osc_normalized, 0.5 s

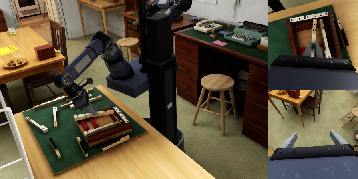R 296 -308 247, 80 14 -59, 24 -97 9, 110. L -252 628 108, -30 -40 -87, -80 60 0, 11. Base. Camera -1220 1289 844, 63 -61 -48, -73 -68 -9

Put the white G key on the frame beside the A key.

[-0.003, 0.002, 0.001, 0.000, 0.000, 0.000, -1.00, -0.220, -0.042, -0.066, -0.011, -0.008, 0.398, 0.99, 0.000, 0.000, 0.000]
